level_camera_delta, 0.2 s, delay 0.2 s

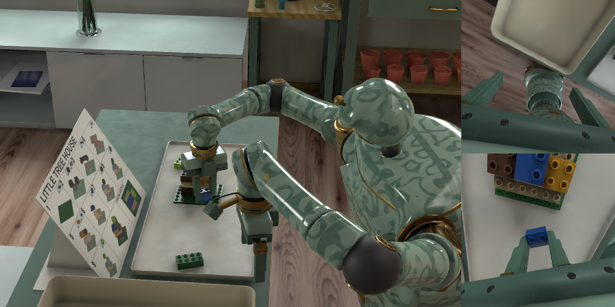R -62 1134 1673, 0 100 0, 94 0 35, 30. L 48 943 1171, 0 100 0, -18 0 98, 110. Base. Camera 2002, 0 52 86, 100 -1 0

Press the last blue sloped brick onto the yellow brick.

R504480523500467500470 B500500500
